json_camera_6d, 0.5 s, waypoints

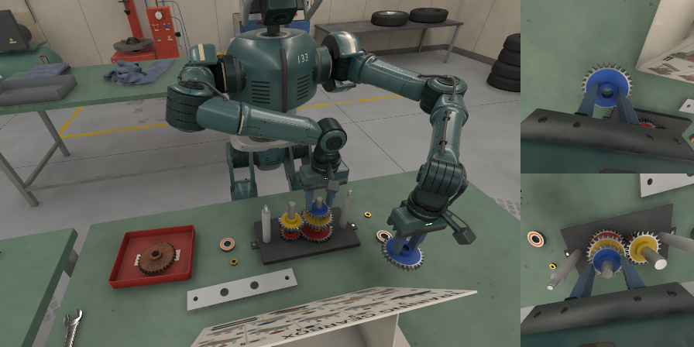R 157 79 714, 3 78 62, -97 16 -16, 47. L 341 173 630, 2 79 62, -98 15 -16, 34. Base. Camera 1443, -3 -78 -62
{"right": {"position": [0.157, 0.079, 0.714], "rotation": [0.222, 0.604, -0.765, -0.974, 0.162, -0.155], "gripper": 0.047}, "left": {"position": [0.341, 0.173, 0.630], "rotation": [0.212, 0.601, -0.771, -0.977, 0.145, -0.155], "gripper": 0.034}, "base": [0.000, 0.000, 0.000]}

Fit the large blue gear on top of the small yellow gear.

{"right": {"position": [0.109, 0.039, 0.673], "rotation": [0.223, 0.603, -0.766, -0.974, 0.163, -0.154], "gripper": 0.055}, "left": {"position": [0.272, 0.082, 0.594], "rotation": [0.213, 0.601, -0.770, -0.977, 0.147, -0.155], "gripper": 0.001}, "base": [0.000, 0.000, 0.000]}
